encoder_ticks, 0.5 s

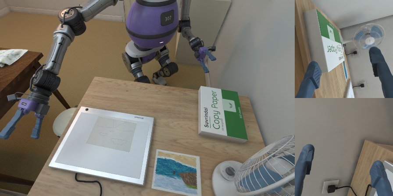R joints 40 74 -49 40 31 -14 -29, 483 -928 824, 59 -72 -37, -24 29 -93, 99. L joints 5 1 -31 96 -31 -16 124, 563 15 747, 92 -37 -7, 7 -3 100, 86. Torso joints 120. Camera 891 -687 1298, -49 36 -80, 58 82 1
2498,2888,1490,2509,2398,1890,1720,99,2105,2062,1698,3137,1698,1861,3459,86,120

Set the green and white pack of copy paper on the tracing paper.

2503,2892,1482,2511,2401,1889,1721,99,2107,2064,1696,3142,1704,1856,3455,86,69
